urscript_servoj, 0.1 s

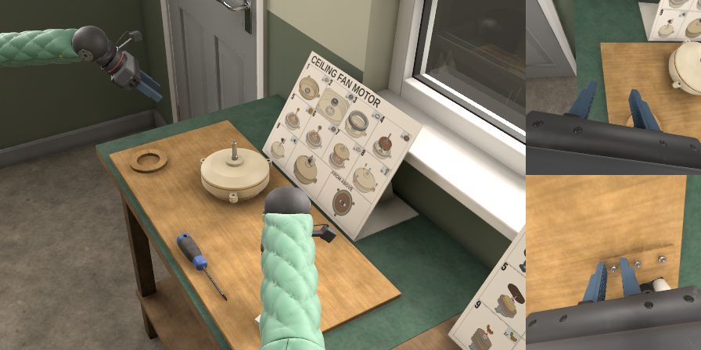R joints 103 54 -101 114 -83 86 59, 706 -245 36, 0 0 -100, 0 -100 0, 22. L joints 102 82 -90 122 -101 59 28, 720 436 158, 66 -21 -72, -30 -95 0, 50. Torso joints 456. Base. Camera 259 -941 936, 40 70 -60, 87 -50 0
servoj([1.7939, 0.9353, -1.7607, 1.9866, -1.4571, 1.5081, 1.0382]) # right
rq_move(205) # right
servoj([1.7880, 1.4324, -1.5768, 2.1370, -1.7665, 1.0287, 0.4822]) # left
rq_move(138) # left
set_torso([0.456])
set_base([0.000, 0.000, 0.0000])

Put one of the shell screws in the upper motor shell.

servoj([1.7936, 0.9337, -1.7608, 1.9845, -1.4564, 1.5093, 1.0377]) # right
rq_move(255) # right
set_base([0.000, 0.000, -0.0003])
